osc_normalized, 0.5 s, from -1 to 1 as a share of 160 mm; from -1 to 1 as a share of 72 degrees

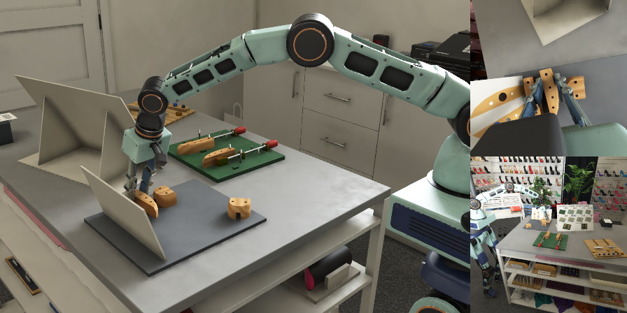R 635 429 61, 34 4 -94, 11 -99 0, 30. Base. Camera -363 961 638, 70 -59 -40, -65 -76 1

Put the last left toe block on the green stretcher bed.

[0.043, -0.412, 0.263, 0.021, 0.051, -0.250, 0.70, 0.000, 0.000, 0.000]
